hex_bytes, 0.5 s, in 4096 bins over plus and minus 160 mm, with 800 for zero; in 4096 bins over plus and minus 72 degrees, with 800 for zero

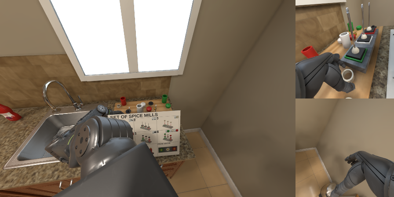R 426 145 -54, 0 100 0, 85 0 53, 81, tips 13 -10 103, 18 89 104, 3 90 105, -11 90 102, -24 88 86. L -211 669 487, 34 92 -20, -50 0 -86, 33, tips 13 -8 105, 12 -70 106, 5 -37 62, -8 -34 55, -18 -33 50. Base. Head 58 42. Camera 1618, 0 67 75, 100 0 0

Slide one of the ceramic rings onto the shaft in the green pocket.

8008008008008008000008008008008008008008008008008008008008008008007F77FC816800800800ACD8027BC7F98028347F28008007F2800800800800800800800800800800800
